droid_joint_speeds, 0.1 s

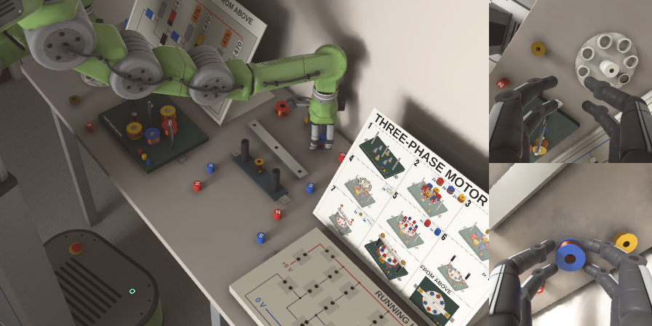R joints 28 44 7 34 148 102 81, 583 -467 805, 0 0 -100, 78 63 0, 36, tips 18 -26 147, 18 26 147, -18 25 147, -18 -26 147. L joints -12 -30 51 96 110 159 -31, 375 134 890, 0 0 -100, 89 46 0, 32, tips 19 24 146, 18 -24 146, -18 -25 146, -18 25 147. Torso joints 739. Base. Camera -427 -1011 2005, 52 40 -75, 62 -79 0

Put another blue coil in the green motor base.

[0.00, 0.01, -0.01, -0.01, 0.00, -0.01, 0.00, 0.72, 0.000, 0.020, 0.000, 0.000, 0.000, 0.000, 0.000, -0.016, 0.000, 0.000, 0.020, 0.000, 0.00, 0.00, 0.00, 0.00, 0.00, 0.00, 0.00, 0.74, 0.000, 0.000, 0.000, 0.000, 0.000, 0.000, 0.000, 0.000, 0.000, 0.000, 0.000, 0.000, 0.000, 0.000, 0.000, 0.00]
